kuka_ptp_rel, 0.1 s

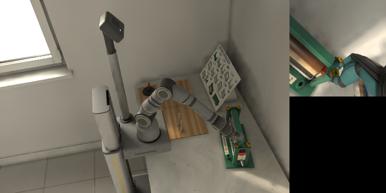R joints 27 24 -3 104 35 20 -46, 516 -213 936, 0 0 -100, 97 -23 0, 10, tips 12 24 104, 13 55 106, 6 37 57. Torso joints 540. Base. Camera 38 -1185 2283, 2 74 -67, 98 -13 -12

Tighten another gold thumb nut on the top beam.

PTP_REL {A1 -0.21, A2 -0.05, A3 -0.16, A4 0.08, A5 -0.12, A6 -0.13, A7 0.36}
GRIP(0.0)
